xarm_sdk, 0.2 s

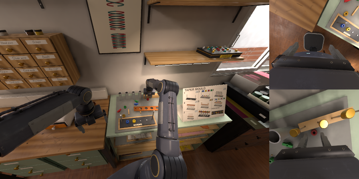R 591 -506 62, 17 -11 -98, -55 -83 0, 45. L 377 20 276, 0 0 -100, 0 -100 0, 110. Base. Camera 48 -43 738, 68 -37 -63, -48 -88 0
right.set_servo_cartesian([590.8, -506.3, 61.9, 179.8, -11.7, -33.4])
right.set_gripper_position(346)
left.set_servo_cartesian([377.1, 20.0, 275.5, -179.9, 0.1, 0.0])
left.set_gripper_position(850)
base.move(0.0, 0.0, 0.0)

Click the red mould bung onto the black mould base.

right.set_servo_cartesian([594.8, -507.7, 44.6, 179.9, -12.1, -33.4])
left.set_servo_cartesian([377.1, 20.1, 275.5, -180.0, 0.2, 0.0])
base.move(0.1, 0.0, 0.0)
